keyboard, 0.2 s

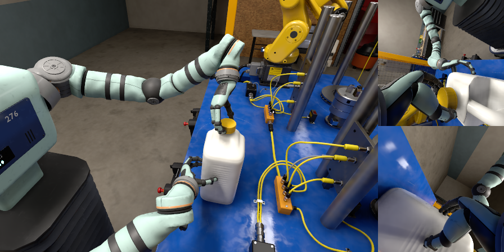R 60 488 413, 79 34 50, -54 1 84, 61, tips 13 2 104, 18 75 105, 4 77 105. L 110 354 469, 35 91 -24, 56 0 83, 52, tips 13 -7 105, 18 -71 106, 4 -72 105. Camera 1521, 1 61 79, 100 -2 0

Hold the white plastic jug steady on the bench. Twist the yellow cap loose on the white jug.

R> x19 thumb 0 1 0 index 0 2 0 middle 0 5 0 L> x3 index 0 2 0 middle 0 3 0
